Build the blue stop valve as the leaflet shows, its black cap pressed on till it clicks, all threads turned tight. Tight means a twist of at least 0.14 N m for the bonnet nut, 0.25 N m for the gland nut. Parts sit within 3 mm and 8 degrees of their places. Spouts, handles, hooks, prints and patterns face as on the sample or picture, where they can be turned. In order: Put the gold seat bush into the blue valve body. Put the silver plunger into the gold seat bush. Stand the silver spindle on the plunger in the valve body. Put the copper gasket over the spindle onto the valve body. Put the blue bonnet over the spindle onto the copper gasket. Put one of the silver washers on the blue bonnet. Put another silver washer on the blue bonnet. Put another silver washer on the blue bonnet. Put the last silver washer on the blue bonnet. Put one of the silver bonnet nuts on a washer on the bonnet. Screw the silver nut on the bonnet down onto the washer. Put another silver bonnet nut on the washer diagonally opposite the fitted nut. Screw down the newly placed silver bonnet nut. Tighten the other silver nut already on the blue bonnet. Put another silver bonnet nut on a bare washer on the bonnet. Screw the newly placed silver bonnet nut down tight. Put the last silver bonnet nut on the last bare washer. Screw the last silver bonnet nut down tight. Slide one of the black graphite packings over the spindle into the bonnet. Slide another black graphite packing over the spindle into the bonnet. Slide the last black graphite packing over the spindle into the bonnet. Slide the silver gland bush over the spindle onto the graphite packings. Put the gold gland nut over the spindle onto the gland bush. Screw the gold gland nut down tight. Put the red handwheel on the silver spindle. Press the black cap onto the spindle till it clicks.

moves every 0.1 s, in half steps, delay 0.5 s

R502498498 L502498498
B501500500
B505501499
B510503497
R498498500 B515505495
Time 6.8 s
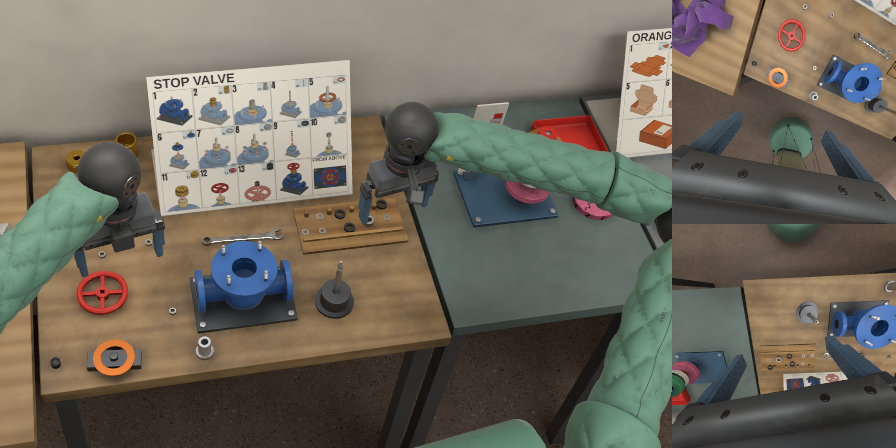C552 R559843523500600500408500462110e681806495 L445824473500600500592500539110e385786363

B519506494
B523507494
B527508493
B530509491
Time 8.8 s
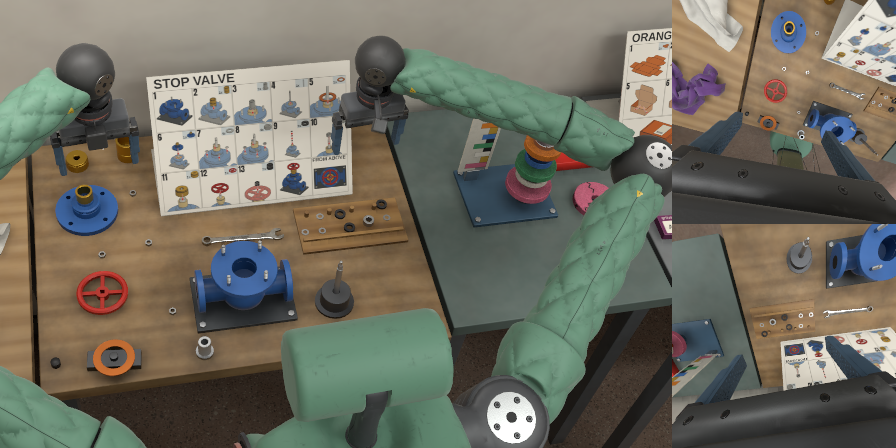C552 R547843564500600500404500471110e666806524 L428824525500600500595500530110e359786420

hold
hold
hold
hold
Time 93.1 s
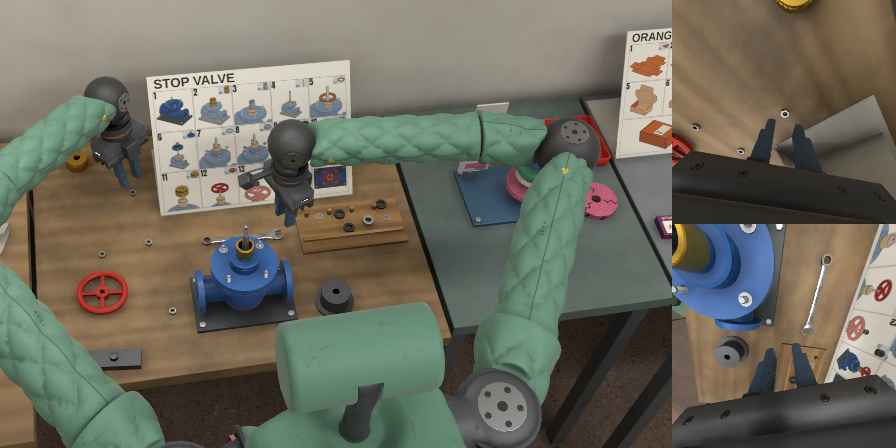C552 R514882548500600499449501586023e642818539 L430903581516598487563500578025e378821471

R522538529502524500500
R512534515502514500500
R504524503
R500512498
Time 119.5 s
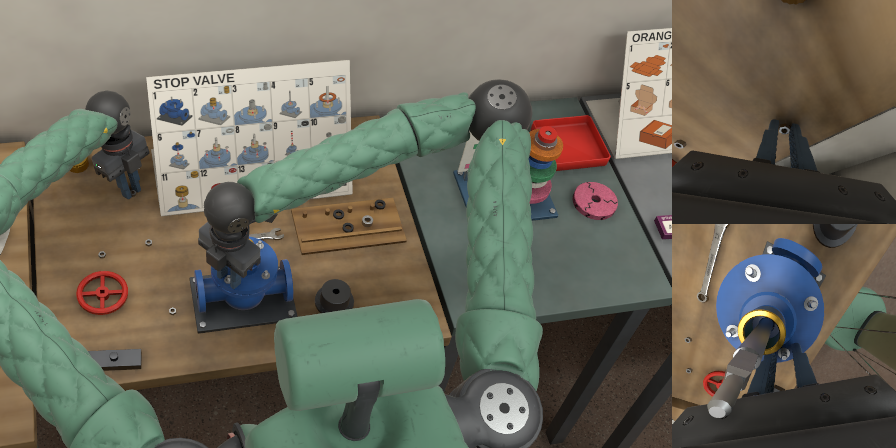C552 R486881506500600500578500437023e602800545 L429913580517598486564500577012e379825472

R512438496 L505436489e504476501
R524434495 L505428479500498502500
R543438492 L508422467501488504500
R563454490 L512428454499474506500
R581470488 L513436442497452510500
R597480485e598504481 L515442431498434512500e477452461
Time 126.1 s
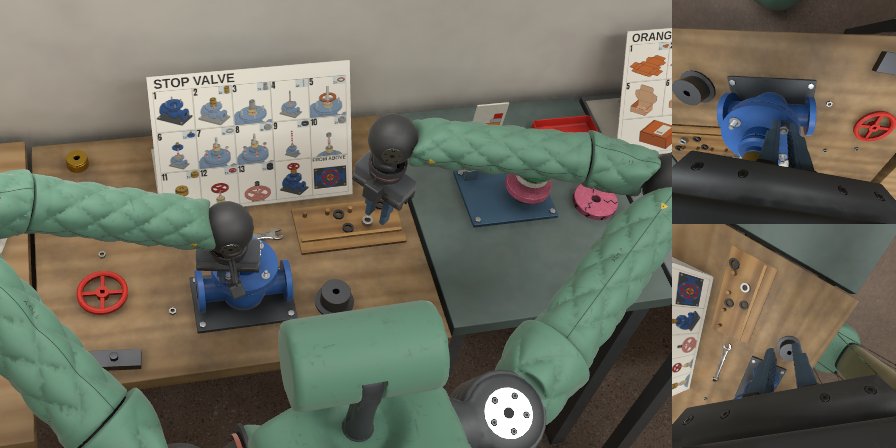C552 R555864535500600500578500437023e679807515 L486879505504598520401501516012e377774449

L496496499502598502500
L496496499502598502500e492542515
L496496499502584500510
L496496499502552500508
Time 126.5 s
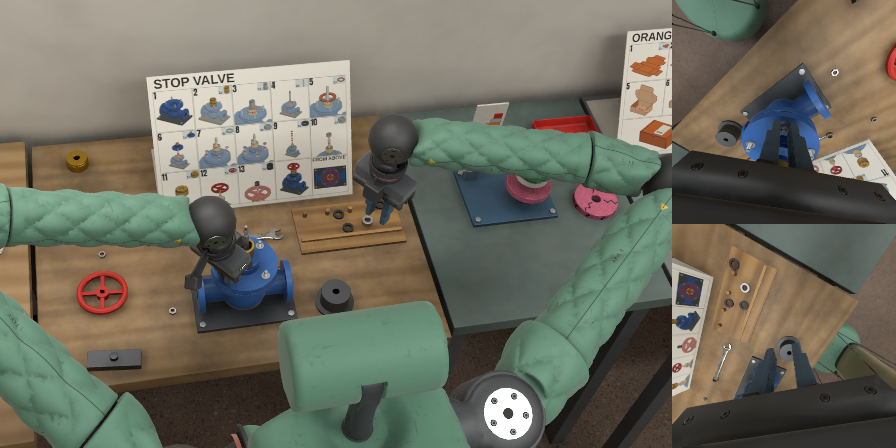C552 R555864535500600500578500437023e679807515 L485879506516598513434501575012e370782445

L496496499500508502500
L500498498501454504500e513480506
L502500498499418506500
L502498498499404506500e525456507
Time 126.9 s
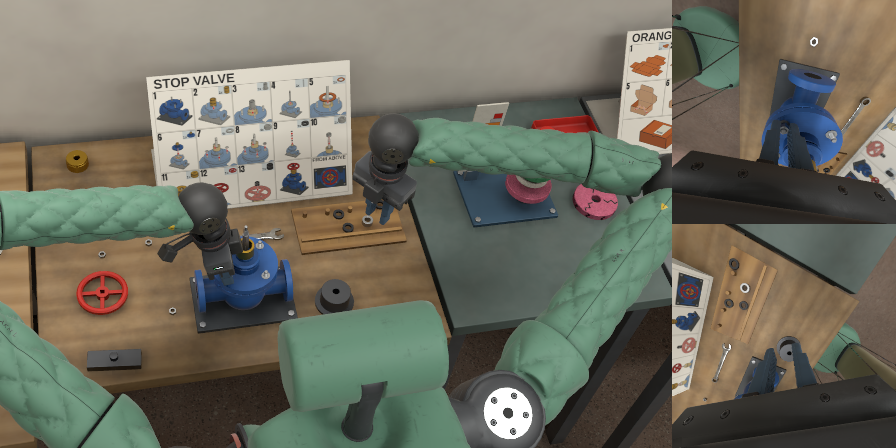C552 R555864535500600500578500437023e679807515 L485879506521598500500501600022e368789446

L499500496497402506500
L499498496497400504500e537454517
L499498496495396505500
L499498496495396505500
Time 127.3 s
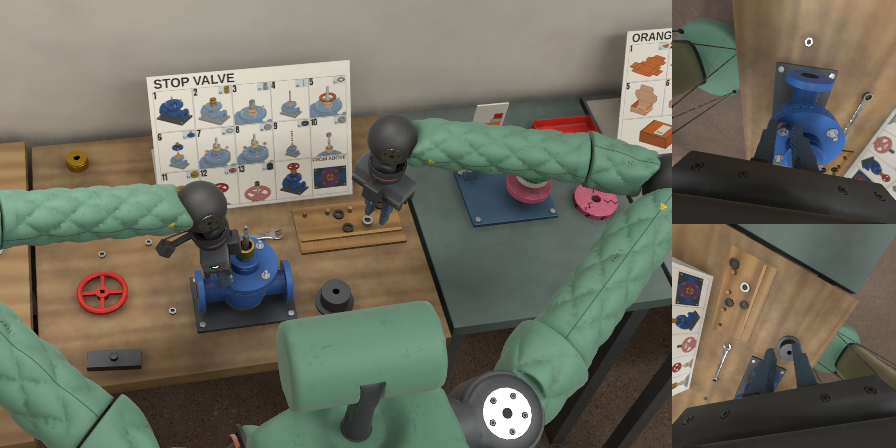C552 R555864535500600500578500437023e679807515 L485879506518598505473500596020e369786446

L500500498492392503500e544466529
L500500498492392501500
L502500498494394501500e540468525
L501498496494408499489
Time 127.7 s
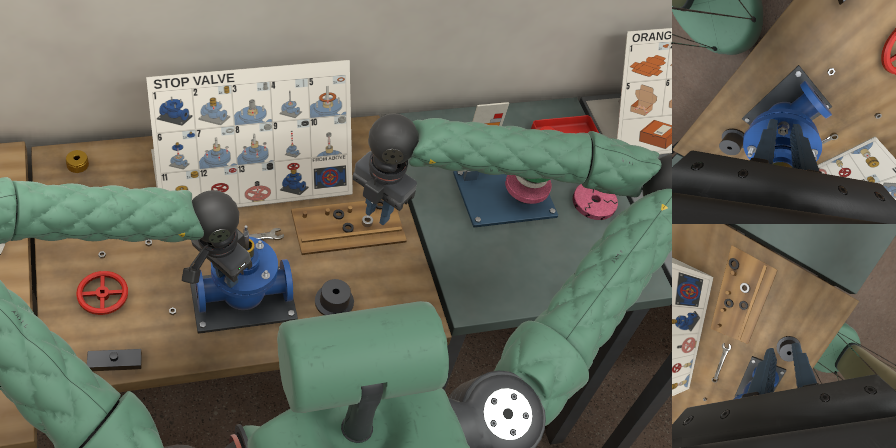C552 R555864535500600500578500437023e679807515 L485879505508599511416501555020e376776449

L499498496496442499500
L498498496498484500500
L496498497500538500500e492516503
L496498497500580500500
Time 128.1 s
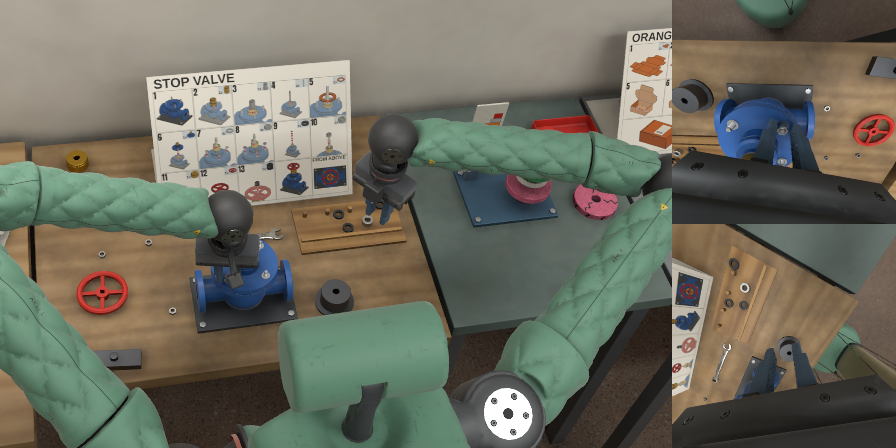C552 R555864535500600500578500437023e679807515 L486880505499600508402500482020e384768453

L496498499500604500496
L496498499500614500500e470546500
L496498499502614500500
L496498499502612500500e476542501
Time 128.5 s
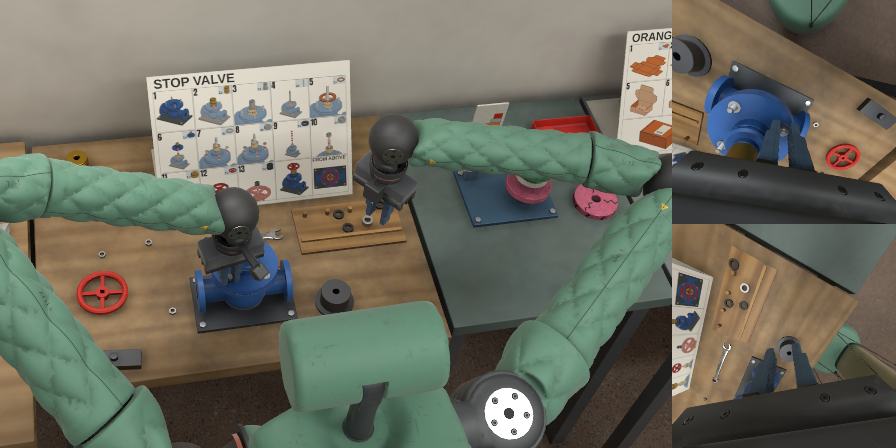C552 R555864535500600500578500437023e679807515 L486879505498600506406500467013e385767454

L496498499502608500500
L496498499500608500500e483540506
L498498498500608500500
L498498498502606500500e489538509
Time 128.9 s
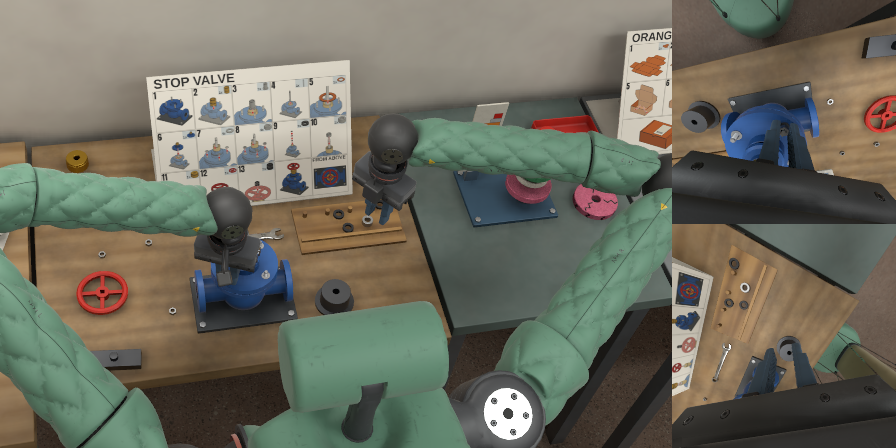C552 R555864535500600500578500437023e679807515 L486880505503600506409500541012e379775452

L498498498502588500510
L498498498500552500508
L498498496500504500500
L498498496500452500500e506490503
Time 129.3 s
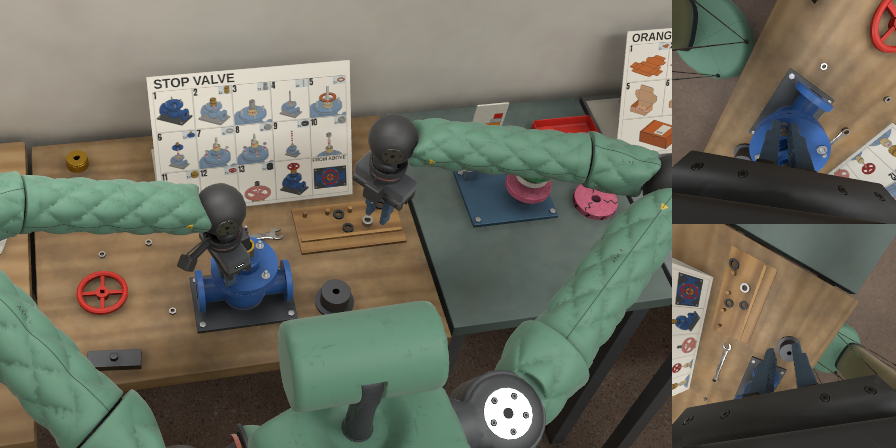C552 R555864535500600500578500437023e679807515 L485880506507600502472500596012e375782452

L499496496500414500500
L502496498500396500500e516470502
L501498496500394500500
L499498496500394500500e521470505
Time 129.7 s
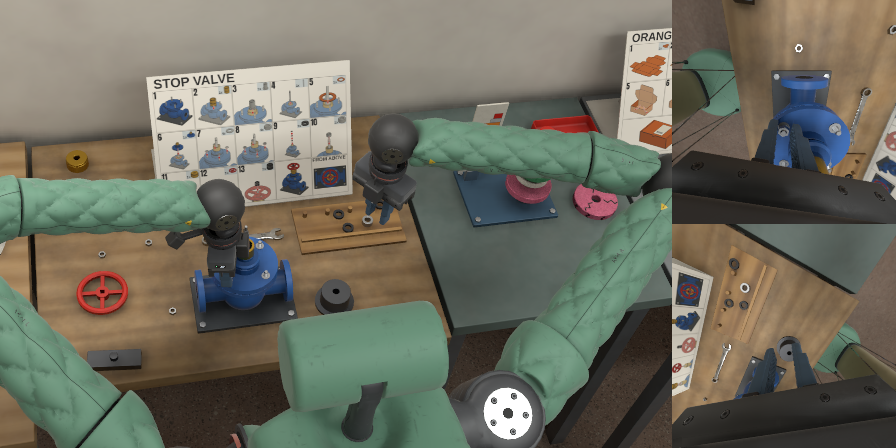C552 R555864535500600500578500437023e679807515 L485880506507600500496500600020e374785453

L498498496500394500500
L500496498500390500500e528466511
L502498498500388500500
L502496498500388500500e536466515
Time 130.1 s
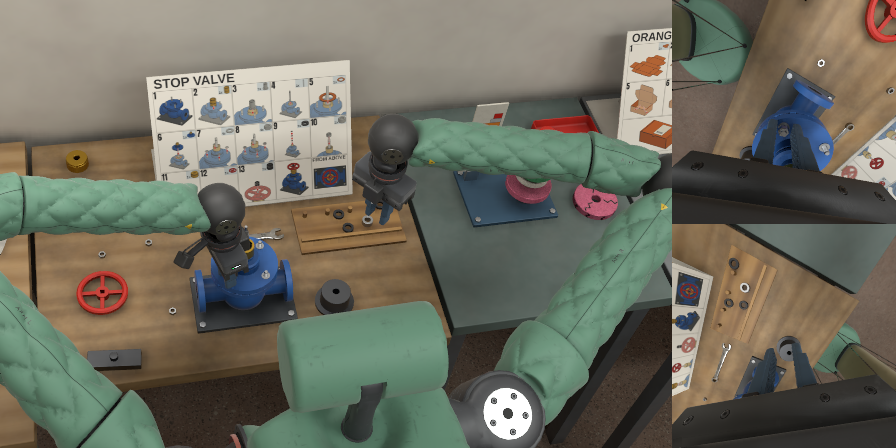C552 R555864535500600500578500437023e679807515 L485880505506600504437501578020e376779452

L500498498500394500500
L500496498500420500500
L498498496500462500500
hold
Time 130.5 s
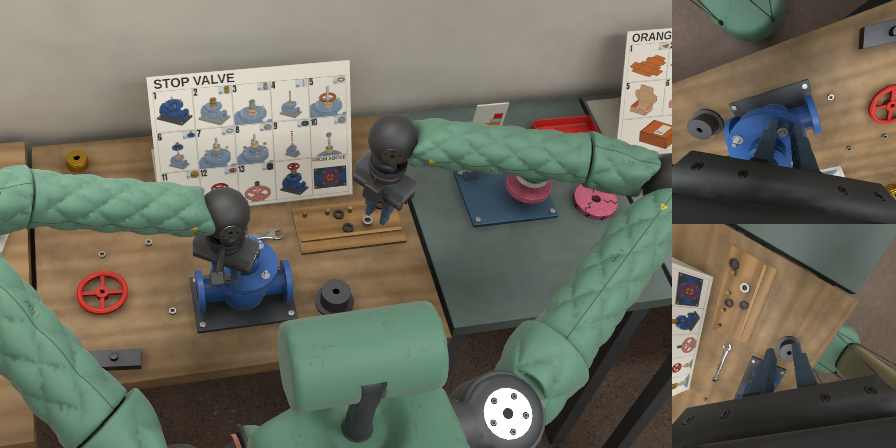C552 R555864535500600500578500437023e679807515 L485880505501600507401501512020e381771453

L498498498
hold
hold
hold
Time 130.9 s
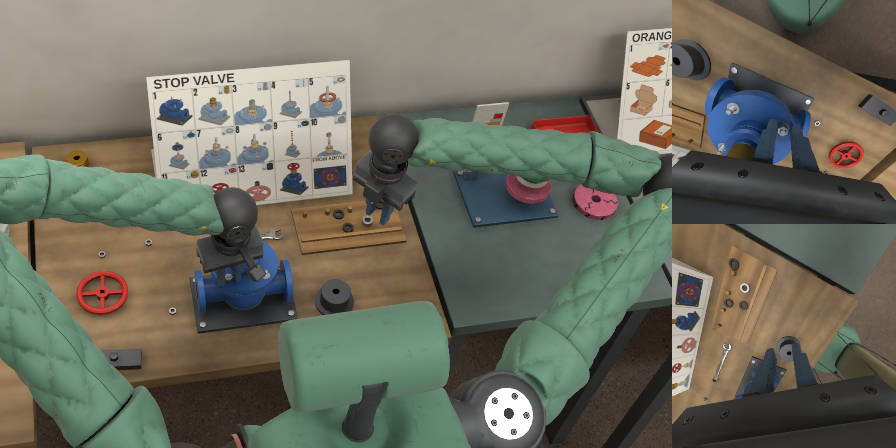C552 R555864535500600500578500437023e679807515 L486880505498600506409500458020e386766454

L501498496
hold
hold
hold
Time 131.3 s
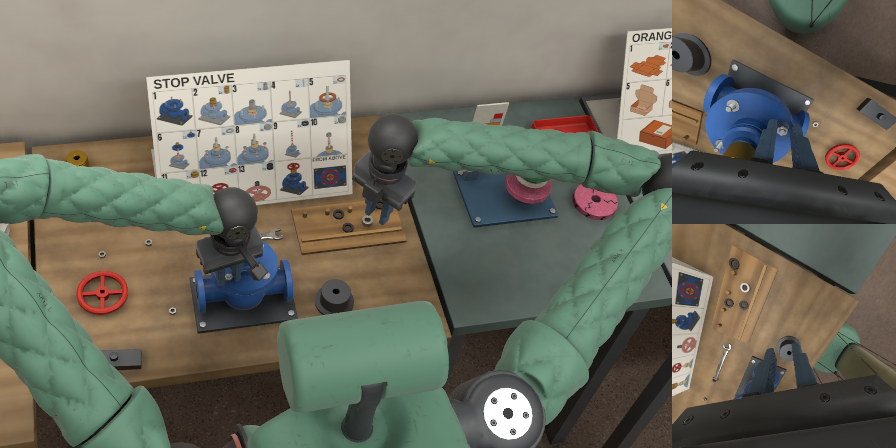C552 R555864535500600500578500437023e679807515 L486880505498600506409500458020e386766454

L498496498500498500489
L498496498500502500500
L498498498500536500500e495514505
L500498498500576500500
L496498497500602500500e472540500
L496498499502610500500
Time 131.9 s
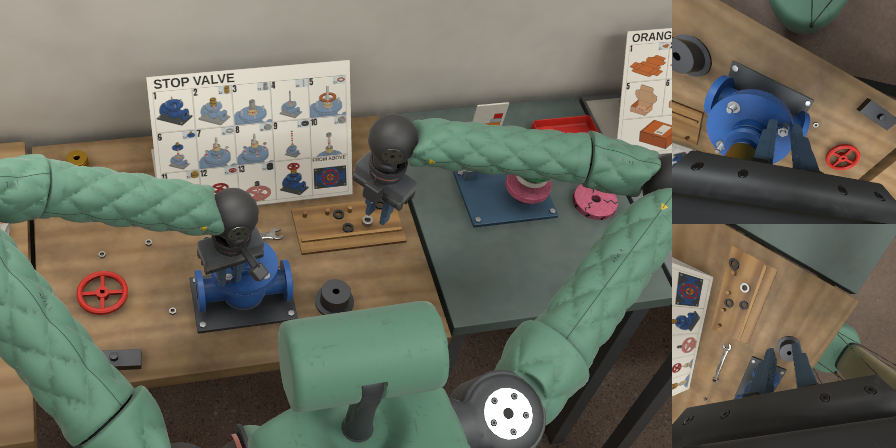C552 R555864535500600500578500437023e679807515 L486880505497600506409500458020e386766454

L498498498502612500496e472544500
L498498498500610500500
L498498498500608500500e480542505
L498498498502608500500
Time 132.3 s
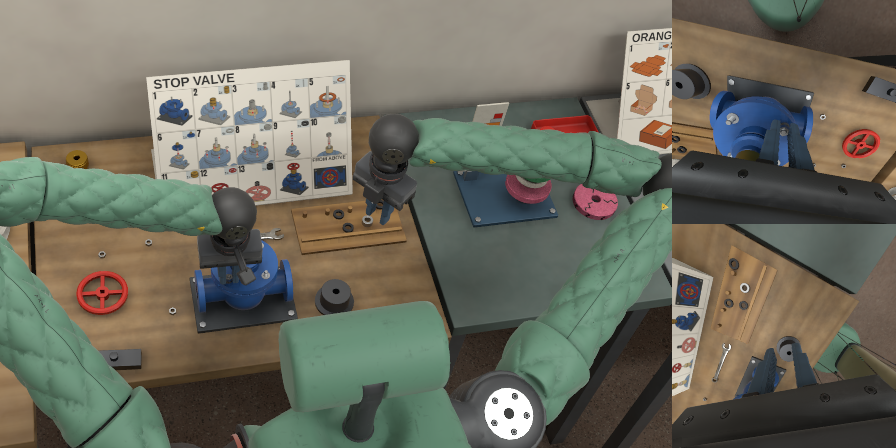C552 R555864535500600500578500437023e679807515 L486879505500600506400500501013e382770453

L498498498502606500500e485538506
L500498498500604500500
L500498498500590500510
L500498498500554500508e497520510
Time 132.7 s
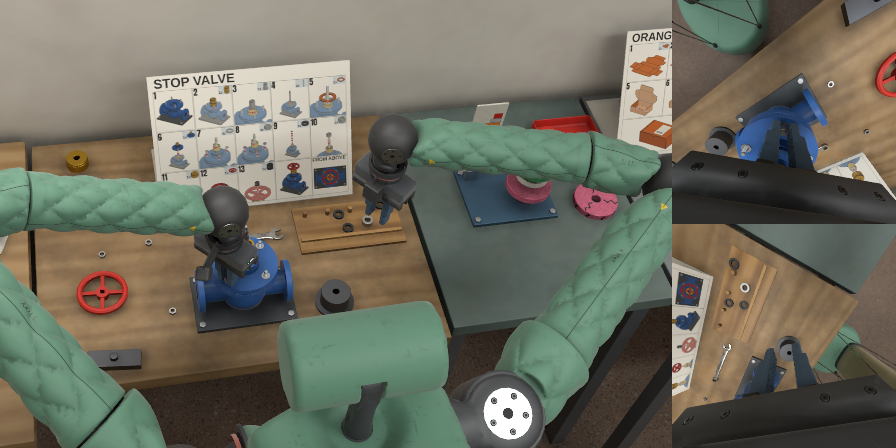C552 R555864535500600500578500437023e679807515 L485879505505600504430501572012e377778452

L499498496500510500500
L499498496500456500500
L499498496502416500500e508482499
L499498496502400500500
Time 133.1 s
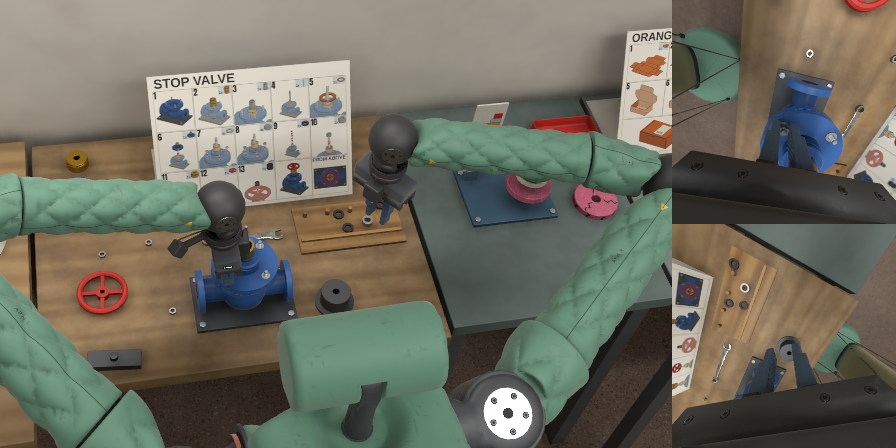C552 R555864535500600500578500437023e679807515 L485879506507600500494500600012e374785453

L499498496500394500500e517470504
L500498498500392498500
L500496498500392500500e523466507
L499498496500390500500
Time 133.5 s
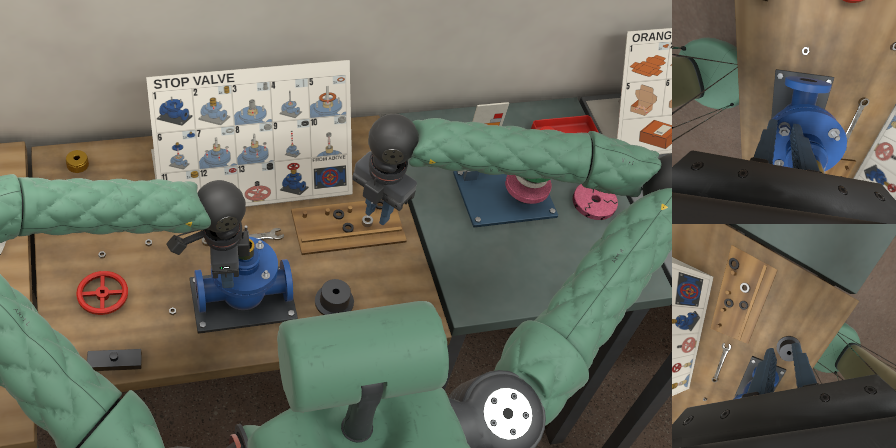C552 R555864535500600500578500437023e679807515 L485880506507600502473500596020e375783452

L499496496500390500500e532466512
L500498498500392500500
L502498498500398500500e534468516
L500498498500416500489
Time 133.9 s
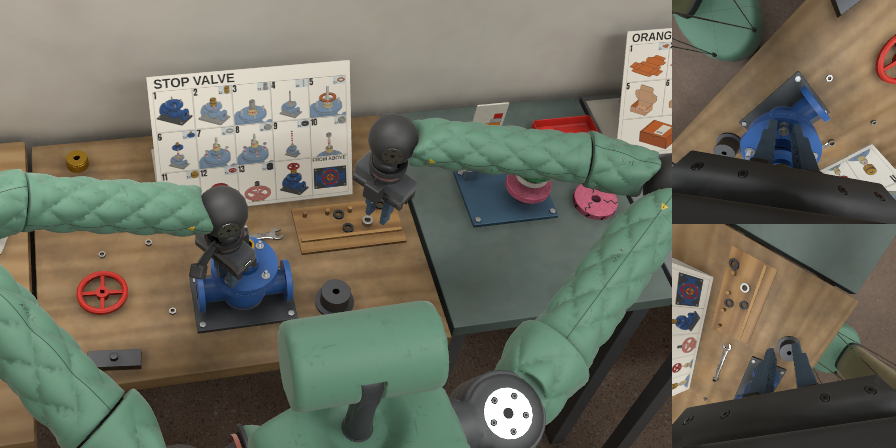C552 R555864535500600500578500437023e679807515 L486880505503600506409500542020e378776452

L500496498500452500500
L498498498500502500500
L498498496500554500500e484524502
L496498497500590500500
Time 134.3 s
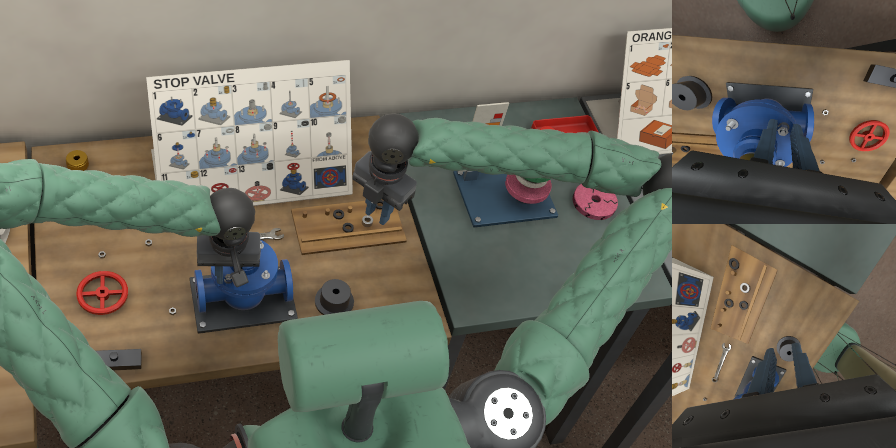C552 R555864535500600500578500437023e679807515 L486880505498600507405500469020e385768454

L496498497500606500496e469542498
L498498498500612500500
L498498498500612500500e472544502
L498496498500610500500
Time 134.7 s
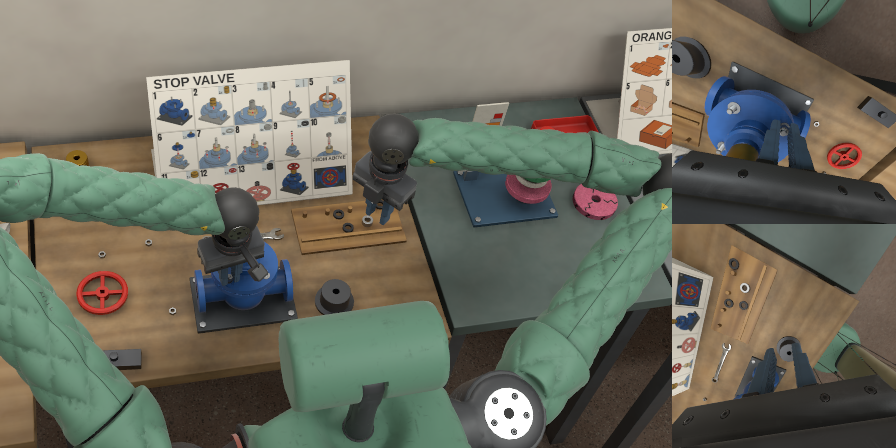C552 R555864535500600500578500437023e679807515 L486880505498600506404500472013e385767454

L498496498500610500500e476542503
L498496498502610500500
L500496498502606500500e487538508
L500496498500600500510
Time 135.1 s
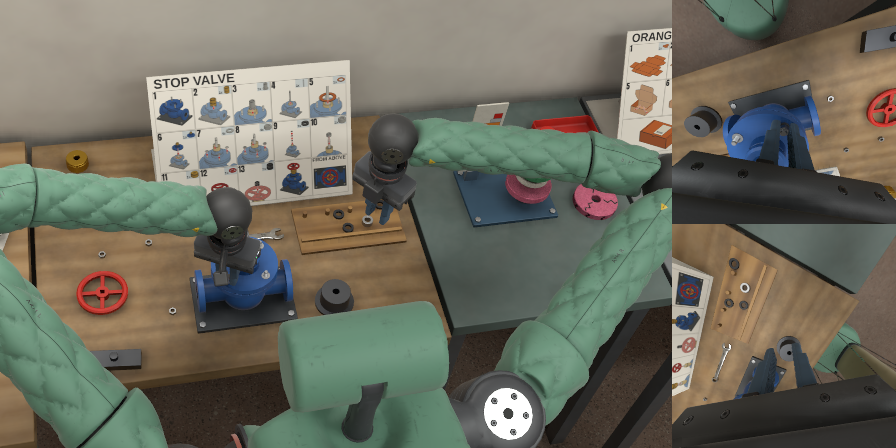C552 R555864535500600500578500437023e679807515 L486880505503600506411500546012e379775452

L500496498500578500508e495526511
L499496496500540498500
L500498498500488498500
L500500498500438500500e506488503
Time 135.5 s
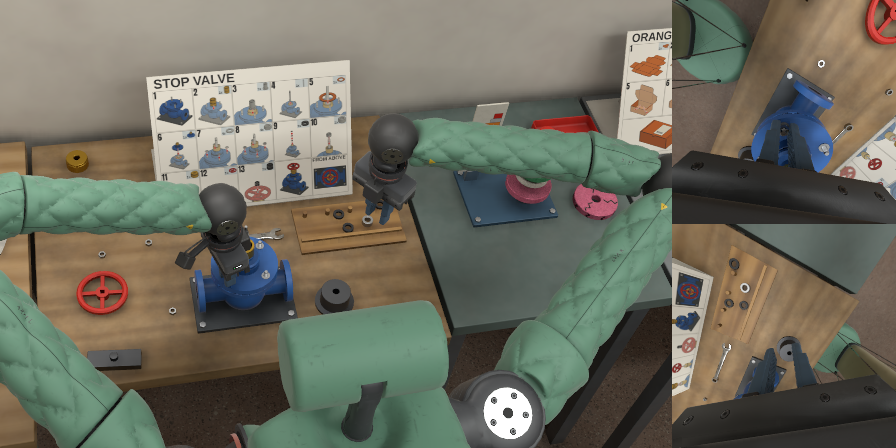C552 R555864535500600500578500437023e679807515 L485880506506600502468500595012e375782452

L500498498500406500500
L499498496500394500500e516470502
L499498496500394500500
L499496496500392502500e523468507
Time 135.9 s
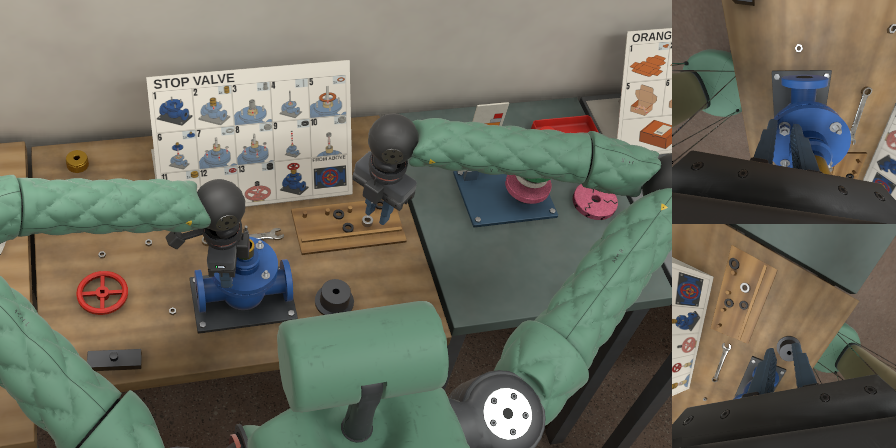C552 R555864535500600500578500437023e679807515 L485879506507600500492501600020e374785453

L499496496500390500500
L499498496500388500500e530466510
L500498498500388500500
L500496498500392500500e534466514
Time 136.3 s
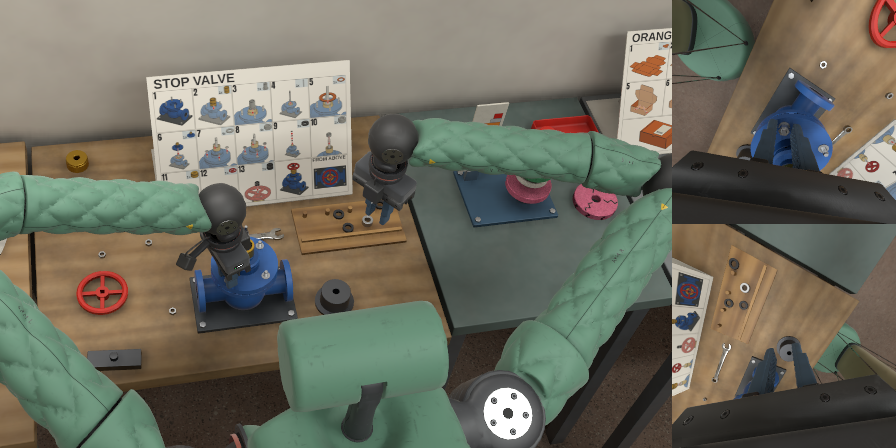C552 R555864535500600500578500437023e679807515 L485880505506600504434501575020e377779452

L502498498500400500500
L500498498500432500500
hold
hold
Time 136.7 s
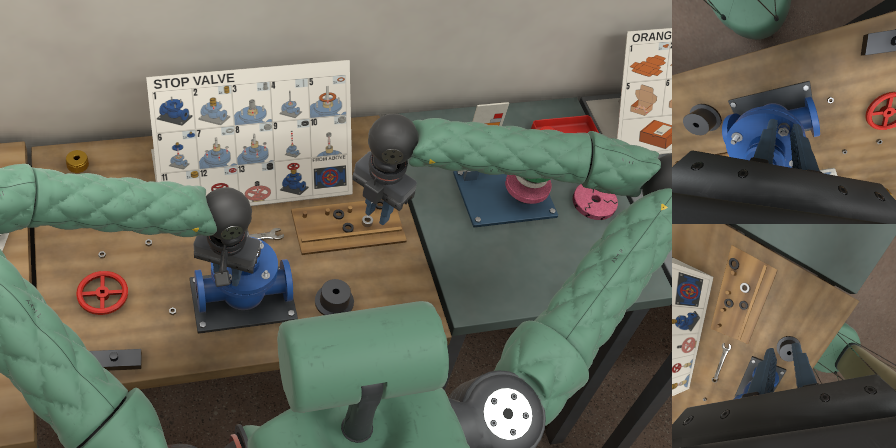C552 R555864535500600500578500437023e679807515 L486880505501600507400500506020e382771453

hold
L499496496500498500489
L500496498500502500500
L500498498502538500500e495514505
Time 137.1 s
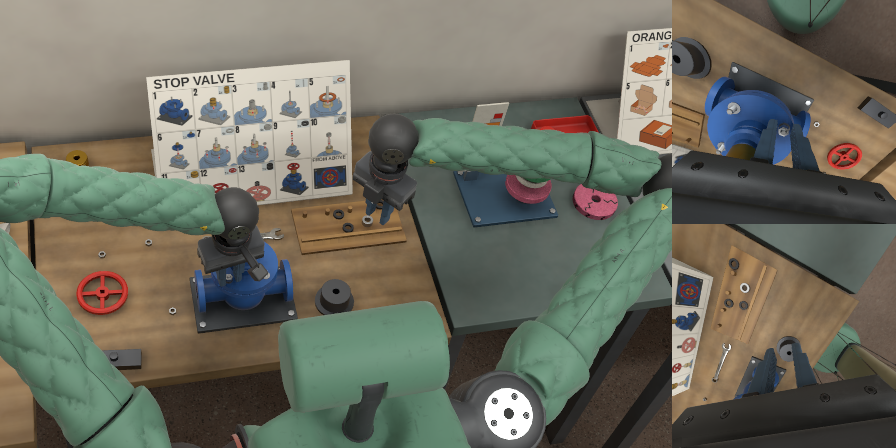C552 R555864535500600500578500437023e679807515 L486880505497600506409500458020e386766454

L496498497502578500500
L496498497500600500500
L496498497500610500496e470546500
L498498498500612500500
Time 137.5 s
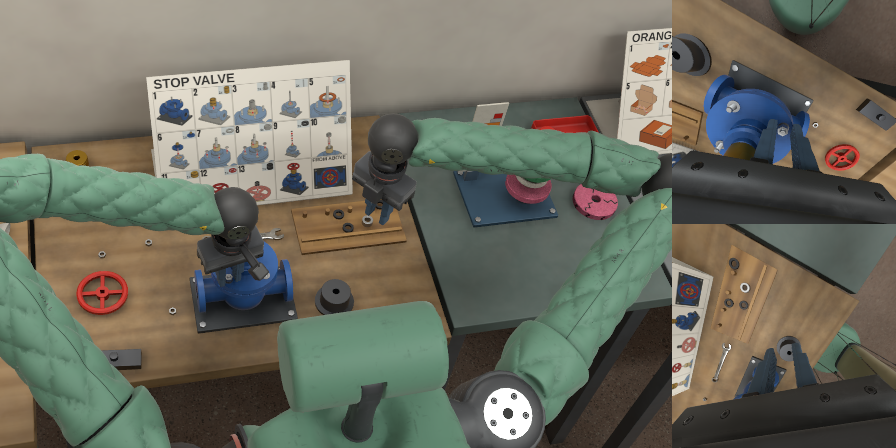C552 R555864535500600500578500437023e679807515 L486879505497600506409500458013e386766454

L498498498500608500500e478542503
L498498498500608500500
L498498498502610500500e480542505
L498498498502608500500
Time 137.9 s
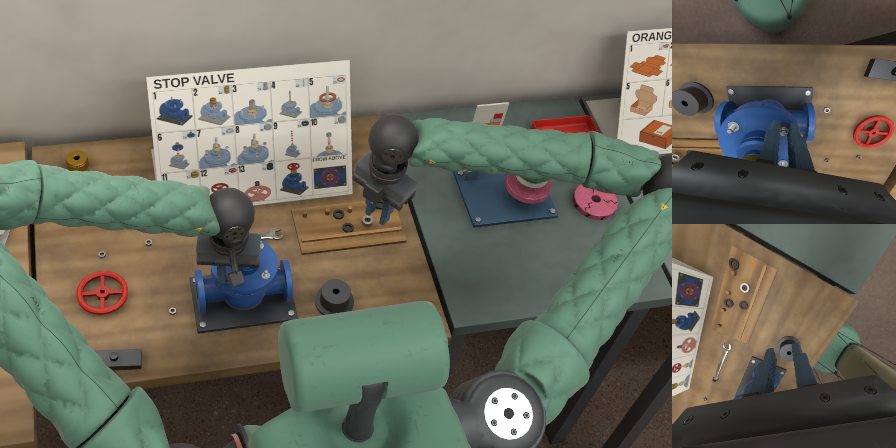C552 R555864535500600500578500437023e679807515 L486880505502600507402500521012e381772453

L500498498500604500500e489536511
L500498498500588500510
L500498498500556500508
L499498496500510500500
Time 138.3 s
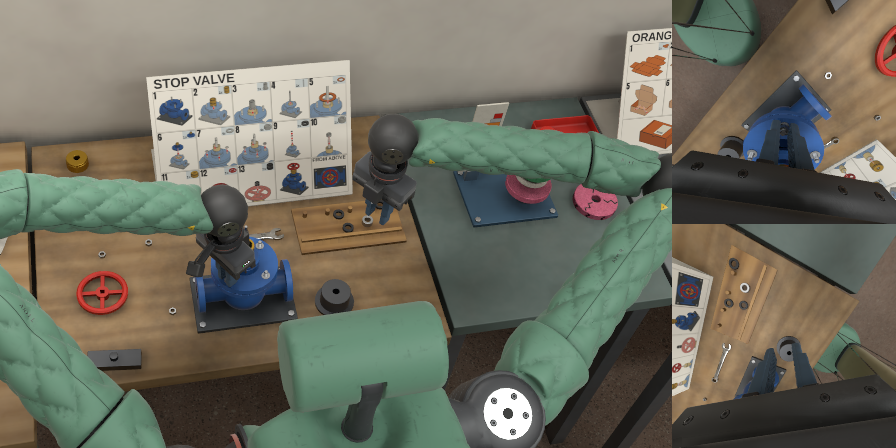C552 R555864536500600500578500437023e679807515 L485880506506600503453500588012e376780452

L499498496500456500500e506490503
L499498496500418500500
L499496496500398500500e514472500
L499498496500394500500
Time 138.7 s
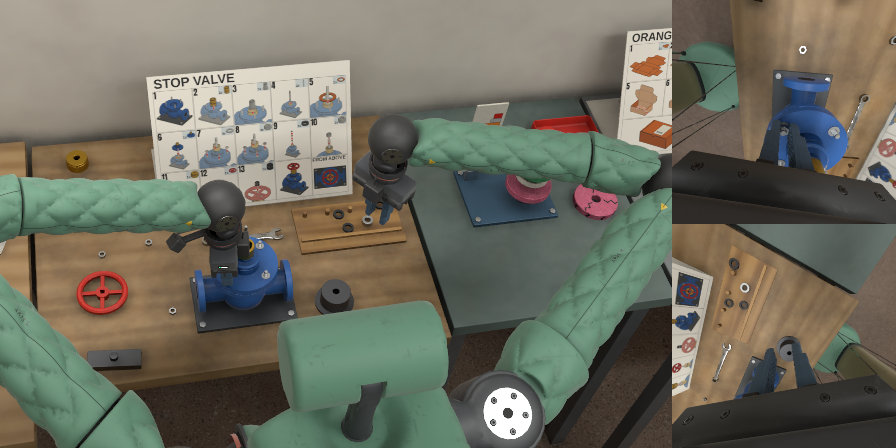C552 R555864535500600500578500437023e679807515 L485880506507600500502500600014e374785453

L500496498502394500500e519470504
L500498498502392500500
L499496496500390500500e528466511
L499498496500390500500
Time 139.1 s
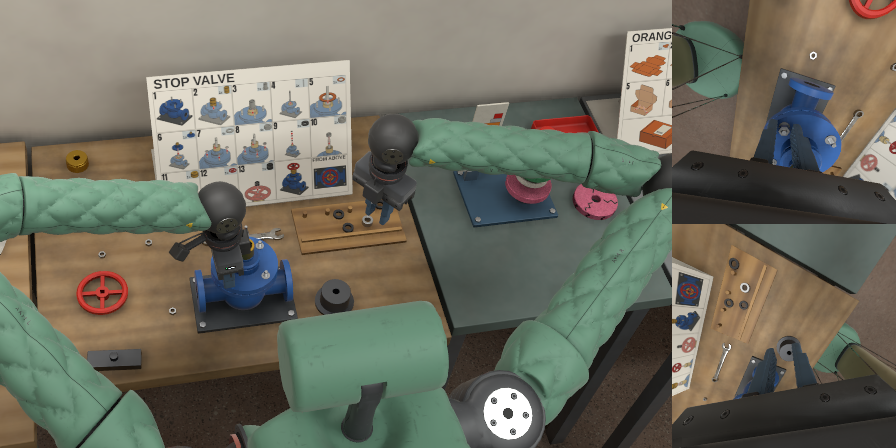C552 R555864535500600500578500437023e679807515 L485879505506600503447501585020e376781452

L500496498500388500500e534464514
L502498498500394500500
L500496498500416500489
L500498498500454500500e515490510
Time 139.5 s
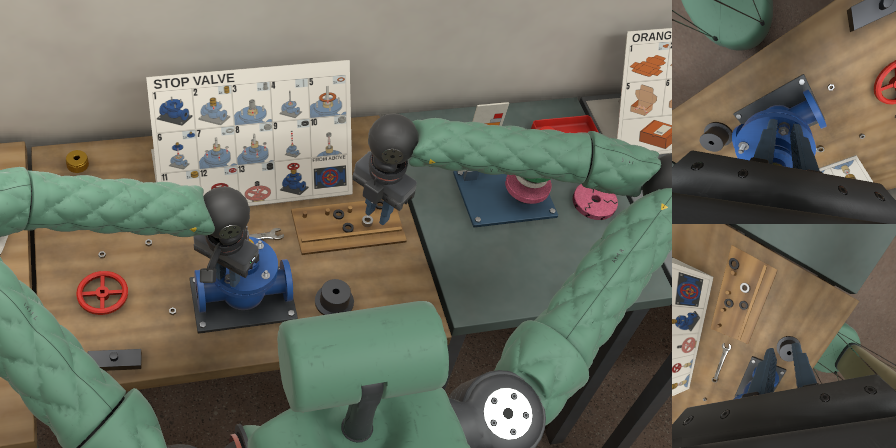C552 R555864535500600500578500437023e679807515 L486879505502600506403500524020e380774453

L498498498500500500500
L498498496500552500500
L496498497500590500500e472538500
L496498499500608500496
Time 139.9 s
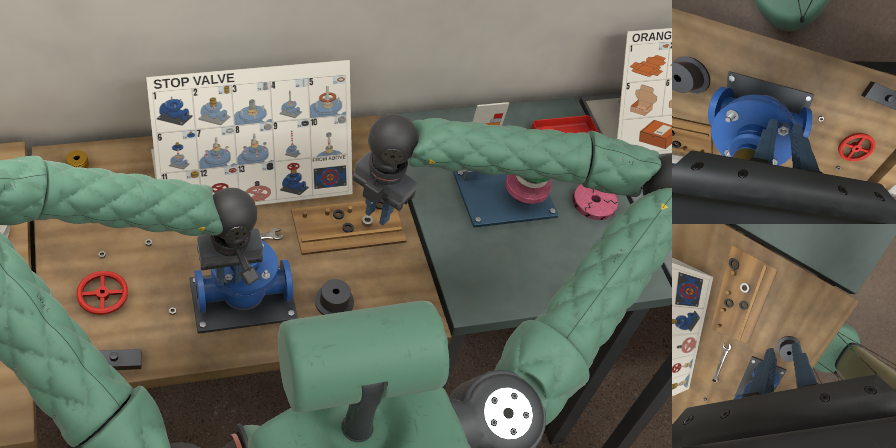C552 R555864535500600500578500437023e679807515 L486879505497600506408500460015e386767454

L498498498500610500500e472544500
L498498498502610500500
L498498498502608500500e476542501
L498498498500606500500
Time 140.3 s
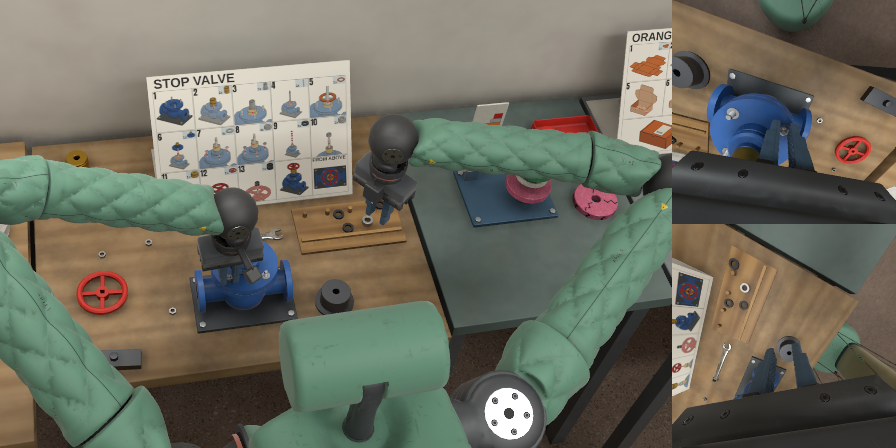C552 R555864535500600500578500437023e679807515 L486879505499600507401500490013e383769453

L498498498500608500500e483538506
L500498498500606500500
L500498498500602500510e489536511
L500498498500576498508
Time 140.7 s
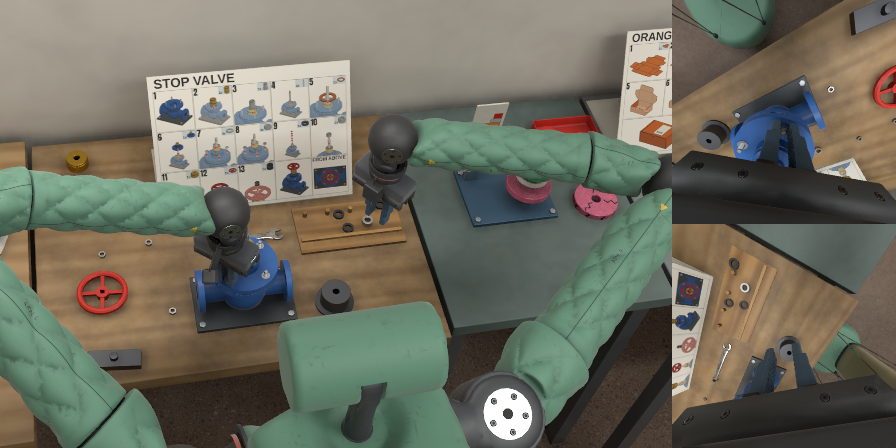C552 R555864535500600500578500437023e679807515 L485879505504600505422500563012e377777452

L499498496500540498500
L500498498500486500500
L500498498500438500500e510484503
L499498496500408500500
